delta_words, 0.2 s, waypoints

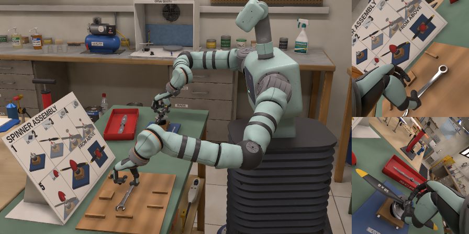R -72 597 1566, 0 100 0, -94 0 33, 7, tips 14 24 90, 17 51 92, 6 37 54. L -166 638 1035, -1 100 0, 98 1 -20, 14, tips 14 -21 90, 14 -58 92, 5 -37 62. Base. Camera 683, 0 36 93, 100 1 0

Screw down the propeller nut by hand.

R left 1 down 1 away 1 ccw 26 open 7t500497500i499508499m500500505 L away 1 tipaway 0 open 1t500501500i499500500m500500500 B500500500
